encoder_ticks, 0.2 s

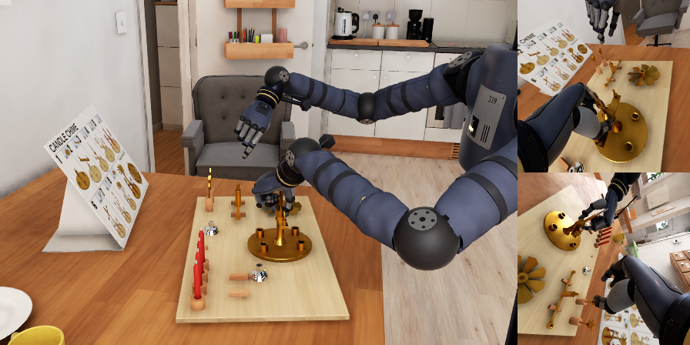R joints 53 45 -37 87 87 -71 -68, 627 -236 185, 43 3 -90, 9 99 8, 19, tips 15 23 124, 16 70 125, 7 43 75, -10 40 66, -21 39 59. L joints 59 26 -67 95 62 -56 24, 544 -35 110, -13 -25 -96, -75 66 -7, 8, tips 17 -31 123, 15 -62 125, 6 -44 71, -10 -40 63, -21 -39 56. Torso joints 643. Base. Camera 582 1019 592, 1 -94 -35, -100 -1 1
2646,2560,1633,3033,3036,1245,1269,19,15,23,124,16,70,125,7,43,75,-10,40,66,-21,39,59,2724,2343,1282,3125,2758,1412,2326,8,17,-31,123,15,-62,125,6,-44,71,-10,-40,63,-21,-39,56,643,0,0,2048

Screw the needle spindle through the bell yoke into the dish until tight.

2645,2562,1633,3036,3037,1246,1270,19,15,23,124,15,71,125,6,43,75,-10,40,65,-21,39,59,2740,2331,1283,3071,2887,1410,2145,0,19,-59,111,21,-32,111,6,-44,69,-10,-40,60,-20,-39,54,643,0,0,2048
